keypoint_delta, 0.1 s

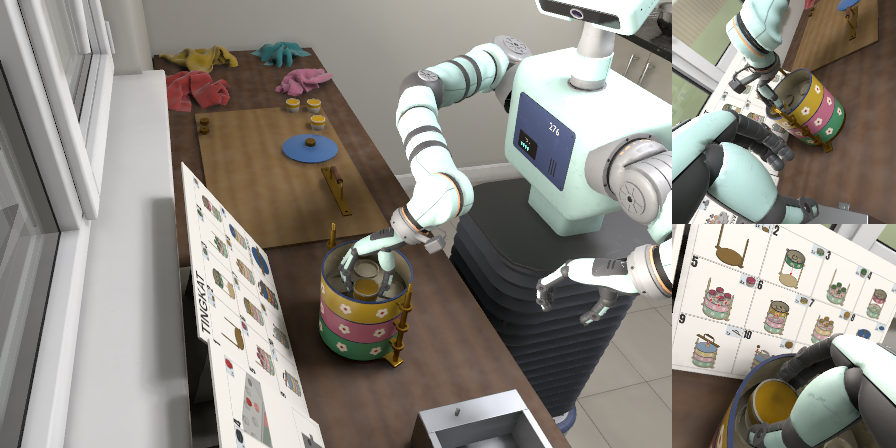R 83 630 621, -7 95 -30, -97 0 22, 38, tips 13 12 105, 18 63 105, 4 64 105. L 346 522 490, -7 100 4, 86 9 -50, 38, tips 13 -14 104, 18 -65 105, 4 -65 105. Base. Camera 796, 3 62 78, 100 -5 0

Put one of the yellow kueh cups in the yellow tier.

R499509497489502510517502503t500510499i500494499m500495499 L500500500504501497496500502t500500500i500500500m500500500
